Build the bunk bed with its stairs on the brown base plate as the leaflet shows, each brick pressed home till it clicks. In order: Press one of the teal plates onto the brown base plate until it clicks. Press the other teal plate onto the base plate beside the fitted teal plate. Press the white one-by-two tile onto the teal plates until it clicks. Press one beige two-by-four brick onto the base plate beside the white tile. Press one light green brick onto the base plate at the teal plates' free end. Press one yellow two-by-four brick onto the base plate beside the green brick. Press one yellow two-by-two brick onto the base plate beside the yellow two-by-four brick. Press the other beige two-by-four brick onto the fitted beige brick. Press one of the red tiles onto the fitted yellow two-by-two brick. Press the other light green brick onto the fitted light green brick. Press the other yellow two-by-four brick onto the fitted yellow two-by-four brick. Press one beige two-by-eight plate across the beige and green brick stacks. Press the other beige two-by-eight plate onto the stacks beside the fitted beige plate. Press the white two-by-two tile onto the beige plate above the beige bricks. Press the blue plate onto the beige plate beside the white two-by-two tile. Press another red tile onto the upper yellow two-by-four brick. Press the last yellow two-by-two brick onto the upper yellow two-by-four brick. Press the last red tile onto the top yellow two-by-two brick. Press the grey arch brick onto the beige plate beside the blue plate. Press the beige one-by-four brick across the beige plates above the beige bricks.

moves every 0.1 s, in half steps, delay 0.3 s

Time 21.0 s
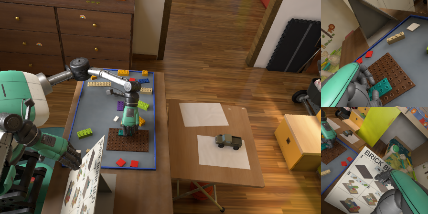C545 R441696376500600501600500503096t515488623i521606624m504606625r487607622l472604602e401702310 L490752455500600500498500600005t518467606i518437608m506456574r490460566l479461559e426723526

Lt500498500
Lt500498500
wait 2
Lt500499500
Lt500502499i500502499
Lt501496496i502508496m500500498r500500498l500500498
Lt500498500i501505500m499500500r500499500l501500500
Li500504501m500500501r500500501l500500501
Li499503502m500500501r500500501l500500501
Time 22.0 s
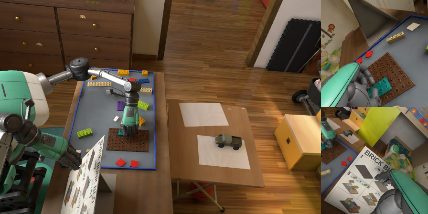C545 R441696377500600501600500503096t515488623i521606624m504606625r487607622l472604602e401702310 L490752455500600500498500600001t518463606i518437608m506456574r490460566l479461560e426723526

Li500504501
Lt500498501i501505500
Lt500496500i501504499
L500504500498500499500t500498500i500501499
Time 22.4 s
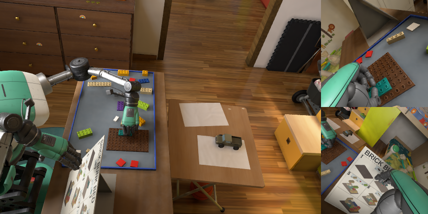C545 R441696377500600501600500503096t515488623i521606624m504606625r487607622l472604602e401702310 L490752455500600500498500600000t518461606i518443608m506457574r490460566l479461560e426723526

L499512502491500499500t500493495i501508495m500500498r500500498l500500499
L499522502484500500500t500497498i500505498m500500497r500500497l501500497
L499530502t500499499i500503499m500500497r500500497e490512513
L499532502496500500500m500500497r500500497l501499497
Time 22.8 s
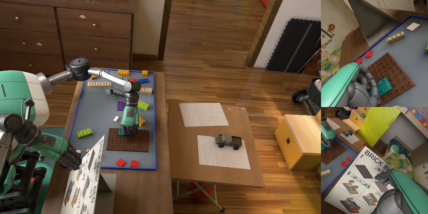C545 R441696376500600501600500503096t515488623i521606624m504606625r487607622l472604602e401702310 L490752455500600500498500600000t518459607i519447608m506457574r490460566l478461560e426723526

L499538502t501496498i501505498m500500497
L499542502t502489494i502511494m500500497r500499498l500499498
L499540502510500504500t503483490i503516490m500500497r500499498l500500498
L499540502518500504500m500500497r500500497l500500498
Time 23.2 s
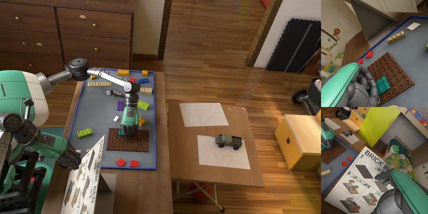C545 R440696377501600501600499503096t515488623i521606624m504606625r487607622l472604602e401702310 L490755455501600492498508600000t517459605i519448607m506457571r490460563l479461557e424726528

L500538500523502505500m500500497r500499497l500499498
L500534500523502505500r500500498l500500498
L500516500516500505500t502489495i502509496m500500501r500500501l500500501
L500496500t500501501i499497501m500502504l501501504
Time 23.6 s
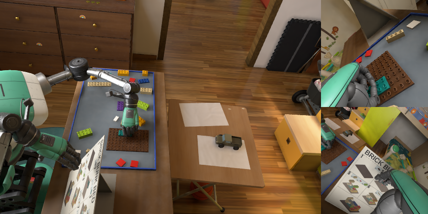C545 R440696376501600501600499503096t515488623i521606624m504606625r487607622l472604602e401702310 L490756455502600497497503600000t517459604i520449605m506456567r490459560l479460554e425725527

L499484502495500501500t500509502i498488502m500500507r500501506l500501503
L499476502485500498500t500511503i498488502e492490509
L499480502m500499504r500500504l500500502
L499492502496500500500t500503500r500500502
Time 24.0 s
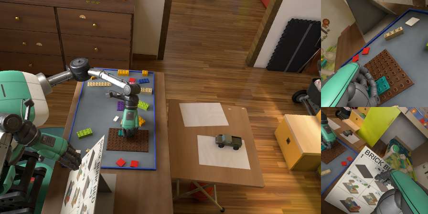C545 R441697376500600501600500503096t515488623i521606624m504606625r487607622l472604602e401703310 L490755455500600507498493600000t517459605i519449606m506457567r490459560l479460554e427723524

Lt500501499i500499500m500500502r500500502
Ll500500502
hold
hold
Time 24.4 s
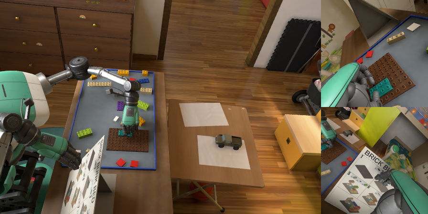C545 R440696377501600501600499503096t515488623i521606624m504606625r487607622l472604602e401702311 L490751455501600500498500600008t517470607i518437608m506457573r490460565l478461557e426722526

L498504499
L498506499
hold
hold
hold
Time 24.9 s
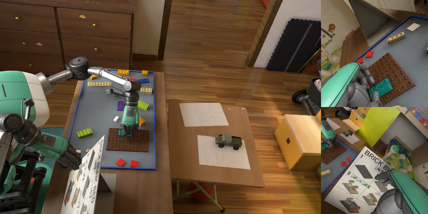C545 R441696377501600501600499503096t515488623i521606624m504606625r487607622l472604602e401702310 L490751455500600500498500600008t517470606i518436608m506457574r490460566l478461559e426722526

L494494510t500506500i499494500
L488486528t500509500i499491500
L476484555t499508500
L465488580
L458494596500498500500
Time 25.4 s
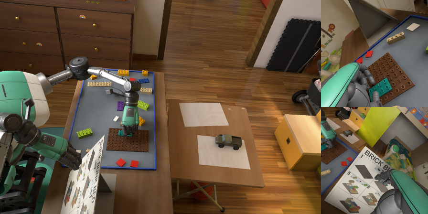C545 R441696376500600501600500503096t515488623i521606624m504606625r487607622l472604602e401702310 L490751456500600500498500600010t517471606i518435608m506457574r490460566l478461559e425722527

L455496601e435500552
L454498603e434498546
L455498604500498500500
L455502604
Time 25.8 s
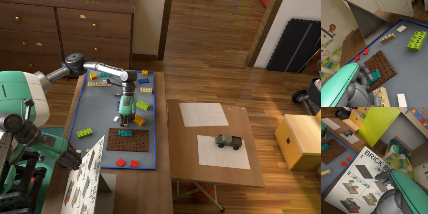C545 R441696377500600501600500503096t515488623i521606624m504606625r487607622l472604602e401702310 L484748471501600500497500600022t516479606i517428608m506457574r490460566l478461559e417723536

L455504604501498503500
L456504602501498503500
L456504602
L454504603502498501500
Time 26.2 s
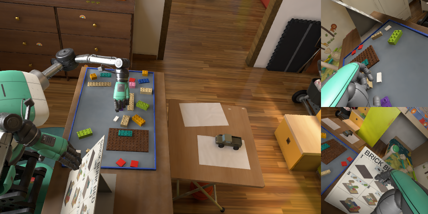C545 R441696376500600501600499503096t515488623i521606624m504606625r487607622l472604602e401702310 L476748493501600500496500600022t516479606i517428608m506457574r490460566l478461559e403725546

L454504603
L455506604
L455506604500498500500
L456508602
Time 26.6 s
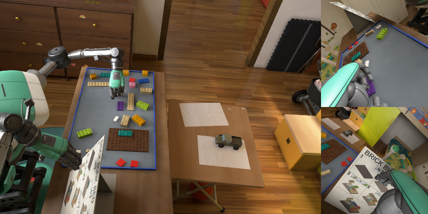C545 R441696377500600501600500503096t515488623i521606624m504606625r487607622l472604602e401702310 L468748515501600500494500600022t516479606i517428608m506457574r490460566l478461559e391727551

L456508602502498501500
L457510600
L459512597502498501500
L464514581
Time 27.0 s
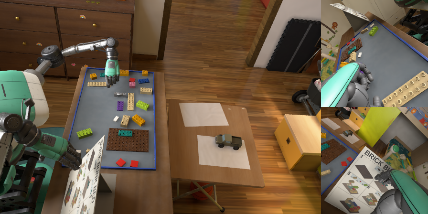C545 R441696377500600501600500503096t515488623i521606624m504606625r487607622l472604602e401702310 L459749537501600500493501600022t516479606i517428608m506457574r490460566l478461559e383728553

L472514560
L485514536
L495516516
L498514503
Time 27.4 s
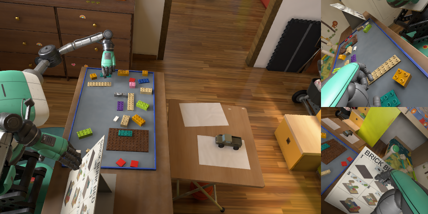C545 R441696377500600501600500503096t515488623i521606624m504606625r487607622l472604602e401702310 L452751557501600500492500600022t516479606i517428608m506457574r490460566l478461559e379728554

L498510499
hold
hold
hold
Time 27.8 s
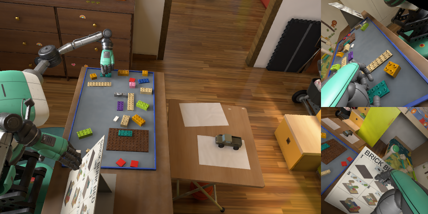C545 R441696377500600501600500503096t515488623i521606624m504606625r487607622l472604602e401702310 L450754562500600500492500600022t516479606i517428608m506457574r490460566l478461559e379729554

hold
hold
L500500500
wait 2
L500502500
hold
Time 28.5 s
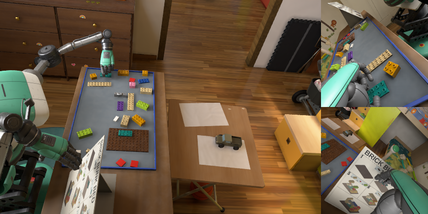C545 R441696377500600501600500503096t515488623i521606624m504606625r487607622l472604602e401702310 L450754562500600500492500600022t516479606i517428608m506457574r490460566l478461559e379729554

L500504500
L500510500499498502500
L500518500
L500520500
L500516500498500499500
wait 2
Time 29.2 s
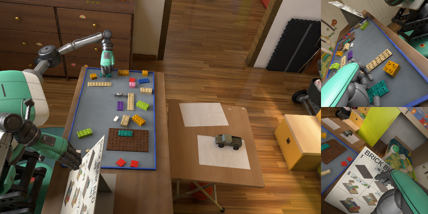C545 R441696377500600501600500503096t515488623i521606624m504606625r487607622l472604602e401702310 L450756562500600500491500600022t516479606i517428608m506457574r490460566l478461559e379729554

hold
Lt501495500i501505500
hold
Li500505500
Lt500498500i500505500
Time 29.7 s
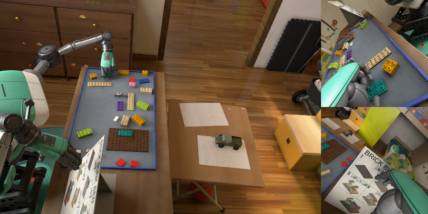C545 R441696377500600501600500503096t515488623i521606624m504606625r487607622l472604602e401702310 L450757562500600499491501600022t516479606i517428608m506457574r490460566l478461559e379729554

L498502499i500505500
Lt500498500i501505500
Lt501497500i501505500
Lt501496500i501505500
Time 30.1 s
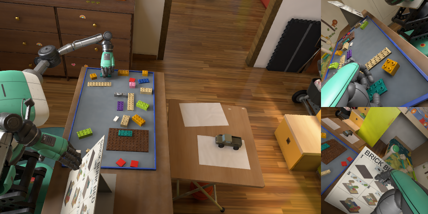C545 R441696377500600501600500503096t515488623i521606624m504606625r487607622l472604602e401702310 L450757562500600499491501600014t517474606i517434608m506457574r490460566l478461559e379729554

Lt500498499i500503498r500500499
Lt500494497i501506496m500500497r500500497l501500498
Lt500492496i501509495
Lm500500497r500500497l501499497
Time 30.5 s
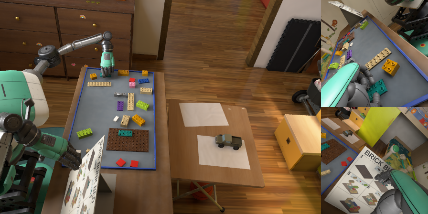C545 R441696376500600501600500503096t515488623i521606624m504606625r487607622l472604602e401702310 L450757562500600499491501600011t517473607i518438609m506457574r490460566l478461559e379729554

L500500500m500500497r500500497
L500496500m500500497r500500497l500500498
L500488500i502510495m500500497r500500497l500500498
L498480499
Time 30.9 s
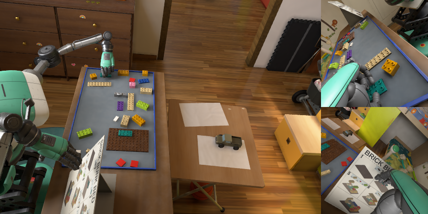C545 R441696377500600501600500503096t515488623i521606624m504606625r487607622l472604602e401702310 L450757562500600499491501600010t517472607i518437609m507457571r490460563l479460557e379729554

L498482499m500500497r500499497l500499498
L500492500
Lm500500497l500499498
Lm500499498r499499498l500499498
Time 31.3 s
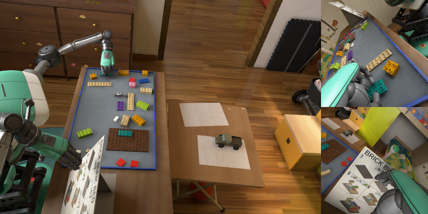C545 R441696377500600501600500503096t515488623i521606624m504606625r487607622l472604602e401702310 L450755562500600499491501600010t517472607i518437609m507457568r490460560l479460554e379729554

hold
L501496494
L505484484m500499499r500498499
L513478463
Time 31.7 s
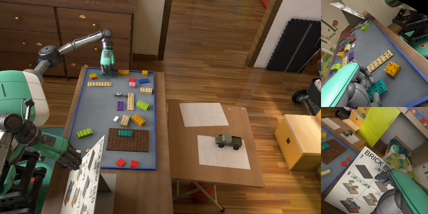C545 R441696377500600501600500503096t515488623i521606624m504606625r487607622l472604602e401702310 L450753562500600499491501600010t517472607i518437609m507456564r490459557l478458552e380729554

L522478436
L532482414
L536486403
L539490397
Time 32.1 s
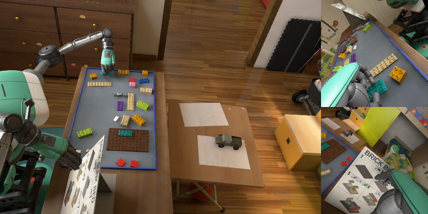C545 R441696377500600501600500503096t515488623i521606624m504606625r487607622l472604602e401702310 L452750557500600499491501600011t517472607i518437609m507455563r490457556l478458551e380728554

L538494396
L538496396
L539496397499502502500e540492492
L539498397499504502500
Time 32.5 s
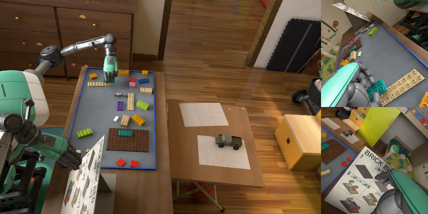C545 R441696377500600501600500503096t515488623i521606624m504606625r487607622l472604602e401702310 L458747539500600500491500600011t517472607i518437609m507455563r490457556l478458551e382728553

L539498397
L538502396498502499500
L539502397498502499500
L539502397497504501500
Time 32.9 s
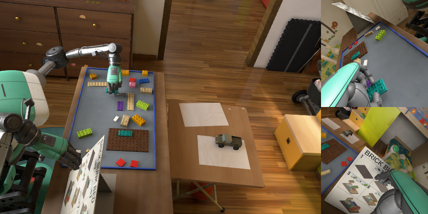C545 R441696377500600501600500503096t515488623i521606624m504606625r487607622l472604602e401702310 L466746515499600500493500600011t517472607i518437609m507455563r490457556l478458551e390728551

L539502397e563490470
L538502396500502500500e560486467
L538504396500502500500e564488460
L539504397498504499500e566492454
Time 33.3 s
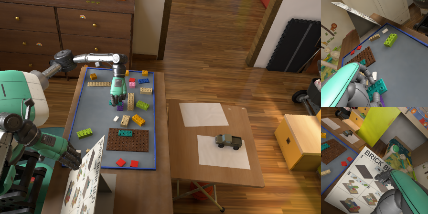C545 R441696377500600500600500503096t515488623i521606624m504606625r487607622l472604602e401702310 L473745493498600499495501600011t517472607i518437609m507455563r490457556l478458551e402728547

L538508399497504501500e567492447
L538508399e561492446
L537510401500502500500e560492440
L534510410500502500500e552492442
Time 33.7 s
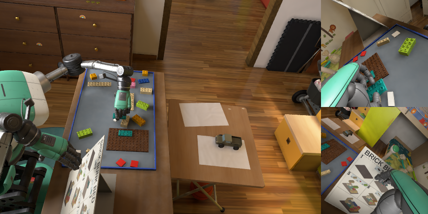C545 R441696377501600501600499503096t515488623i521606624m504606625r487607622l472604602e401702310 L480746471497600499497501600011t517472607i518437609m507455563r490457556l478458551e415726538

L527512430
L517516457498502499500
L507518481
L500516496
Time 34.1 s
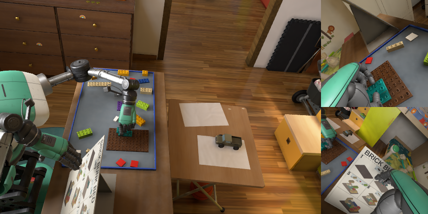C545 R441696376500600501600500503096t515488623i521606624m504606625r487607622l472604602e401702310 L486747453496600499499501600011t517472607i518437609m507455563r490457556l478458551e426725525

L500512500
hold
hold
hold
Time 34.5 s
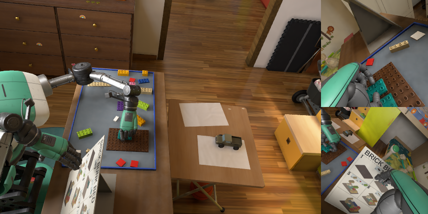C545 R441696377500600501600500503096t515488623i521606624m504606625r487607622l472604602e401702310 L488751447496600498500502600011t517472607i518437609m507455563r490457556l478458551e429726521

L497510501502498497500
L496518502503496495500
L497518501
L498512499
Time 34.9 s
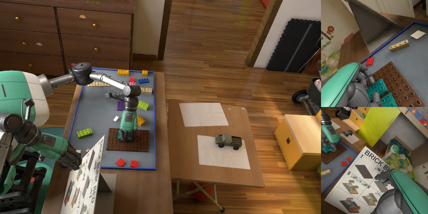C545 R441696377500600501600500503096t515488623i521606624m504606625r487607622l472604602e401702310 L488751447497600498500502600011t517472607i518437609m507455563r490457556l478458551e429726521

L499510502
L499508506
L499506506
L499506502
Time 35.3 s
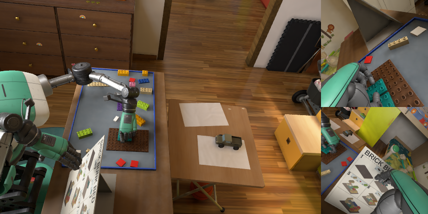C545 R441696377500600501600500503096t515488623i521606624m504606625r487607622l472604602e401702310 L488754447499600499498500600011t517472607i518437609m507455563r490457556l478458551e428727523

hold
L499506497
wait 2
Lt500495498i502507497
L501504498t500498499i501503499
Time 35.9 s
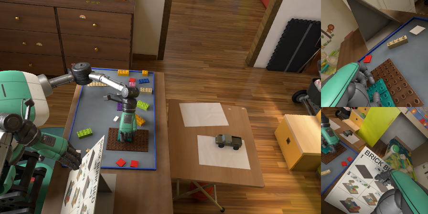C545 R441696377500600501600500503096t515488623i521606624m504606625r487607622l472604602e401702310 L488754447499600499498501600011t517472607i518437609m507455563r490457556l478458551e428728523

Lt500501500i500499500
L498502499t499502500
L498494499t499503500i499497500
L500486500t500496499i500504499m500502511r500503510l501503509
L506488501501500498500i500506499
L511494505502500497500
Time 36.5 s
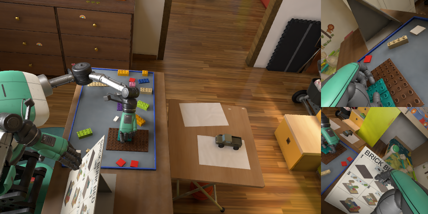C545 R441696377500600501600500503096t515488623i521606624m504606625r487607622l472604602e401702310 L488755447499600500498500600012t517473607i518436608m507455563r490457556l478458551e428728523

L511500505t500497500i500504500
hold
Lt500498500
Lt500497500i500503500
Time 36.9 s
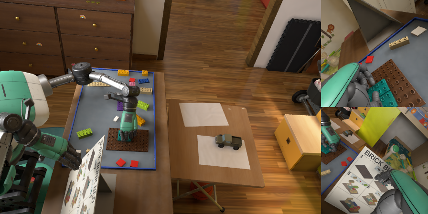C545 R441696376501600501600499503096t515488623i521606624m504606625r487607622l472604602e401702310 L489752447499600500498500600006t517470606i518440608m507457573r490460565l479461559e429727522

Lt500497500i500505500
Lt500496500i501505500
Lt500496500i501505500
hold
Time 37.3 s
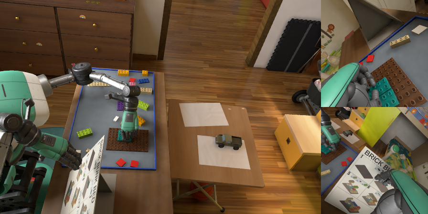C545 R441696377500600501600500503096t515488623i521606624m504606625r487607622l472604602e401702310 L490752448500600500498500600000t517466606i518444608m507457574r490460566l479461560e429727522

Lt500497500
L498502499498498499500t500496500
L500512500491498499500t500496499
L499524502484500500500t500499499i500502499l500500499e488514516
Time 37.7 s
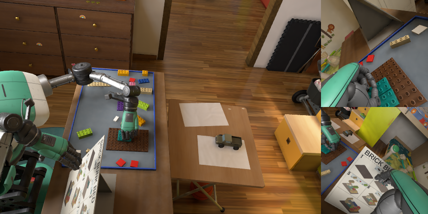C545 R441696377500600501600500503096t515488623i521606624m504606625r487607622l472604602e401702310 L490752448500600500498500600000t517462607i519449608m507457574r490460566l479461560e429727522

L498532503t500498498i500503497m500500498r500499498l500500498
L498534503496500500500t501498498i500503498m500500497r500500497l500500497
L500540504t502492496i502508496m500500497r500500497
L501544503t503486492i503513492m500500497r500500497l501499497
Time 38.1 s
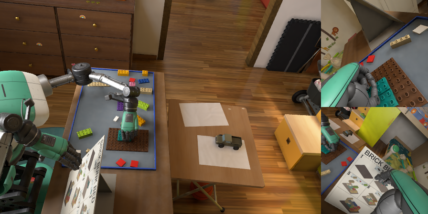C545 R441696376500600501600500503096t515488623i521606624m504606625r487607622l472604602e401702310 L490754447500600494497506600000t517460607i519449608m507457574r490460566l479461560e428729524

L501540503511502502500t504483490i504516490m500500497r500500497
L501538503520502503500m500500497r500500497l501499498
L500538500525500506500i503516491m500500497r500500497l500500498
L500536500525500506500t503483491i503515491
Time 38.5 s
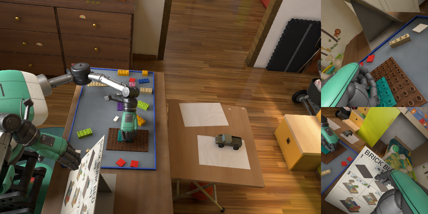C545 R440696376501600501600499503096t515488623i521606624m504606625r487607622l472604602e401702310 L490755447502600491497509600000t517460604i520449606m507457570r490460562l479461556e427730525

L500518500t503489495i502509495m499500500r500500501l501500500
L500498500t501501501i499497500m500501503l500500502
L501486503496500500500t501509502i498488502m500500507r500499505l500501505
L501476503488500497500t500510503i498487502r500500504l500501505
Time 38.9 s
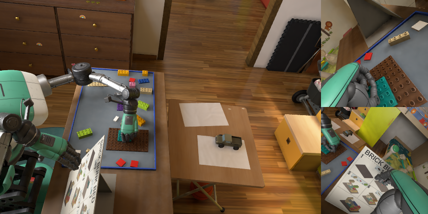C545 R440696377501600501600499503096t515488623i521606624m504606625r487607622l472604602e401702310 L490755448500600505497495600000t517460604i520450605m507457567r490460559l479460554e429727521

L496482502489500498500t500508502r500500504
Lm500500502e495488504
L500502500r500500502
hold
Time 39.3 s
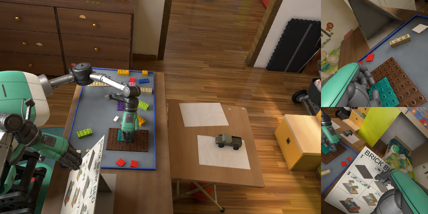C545 R441696377500600501600500503096t515488623i521606624m504606625r487607622l472604602e401702310 L490753448500600502497498600003t518466606i518440607m507457573r490460563l479461558e429727521

L499502502t500503499i500498500
L492496514500506500500t499508500i499492500
L483490532500512500500t499511501i499488500
L471490559500522500500t499509501i499491500
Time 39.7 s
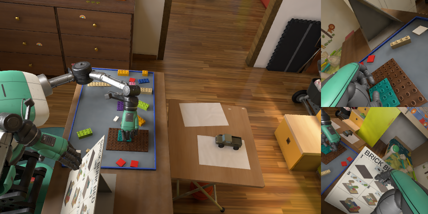C545 R441696376500600501600500503096t515488623i521606624m504606625r487607622l472604602e401702310 L490751448500600500497500600008t518470607i518436608m507457574r490460566l479461559e429726522

L461496584500530500500t499505500
L453504596500536500500
L452508597500536500500e462502540
L458516584499530502500
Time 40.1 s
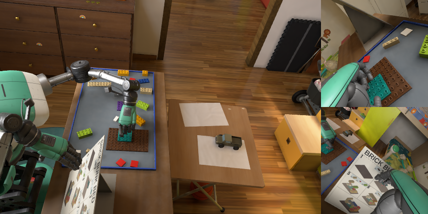C545 R441696376500600501600500503096t515488623i521606624m504606625r487607622l472604602e401702310 L486749457500600500509500600025t517481607i517425608m507457574r490460566l479461559e427726525

L468520565499524502500
L483524536501514503500
L493520515502506501500
L498516503502502501500
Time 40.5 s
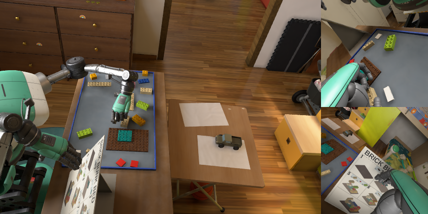C545 R440696377501600501600499503096t515488623i521606624m504606625r487607622l472604602e401702310 L478751475501600499531500595026t516482607i516424608m507457574r490460566l479461559e419728534

L497510501
L498506499
L500504500
hold
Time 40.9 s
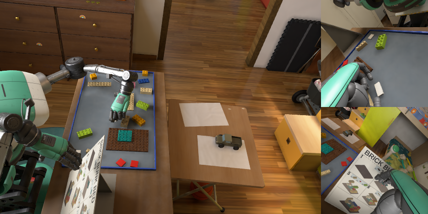C545 R441696376500600501600500503096t515488623i521606624m504606625r487607622l472604602e401702310 L477754479500600500535500594026t516482607i516424608m507457574r490460566l479461559e417730536

hold
L498514496500502500500
L496526495
L498528496500502500500
L500520500
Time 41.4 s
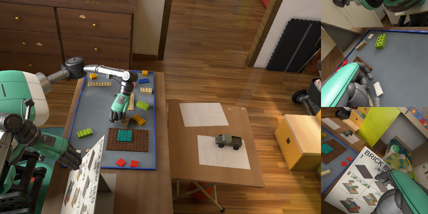C545 R441696377500600501600500503096t515488623i521606624m504606625r487607622l472604602e401702310 L477755479500600500536500593026t516482607i516424608m507457574r490460566l479461559e417730536

L500512500
hold
hold
Lt500501500
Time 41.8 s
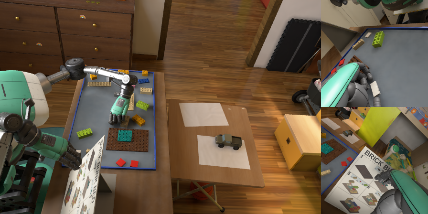C545 R441696377500600501600500503096t515488623i521606624m504606625r487607622l472604602e401702310 L476759478500600500537500593026t516482607i516424607m507457574r490460566l479461559e417732536

L500506500
L500502500
L500498500t501497500i500502501
Lt501495500i500504501
L500498500i501505500
Li500505500
Li501505500
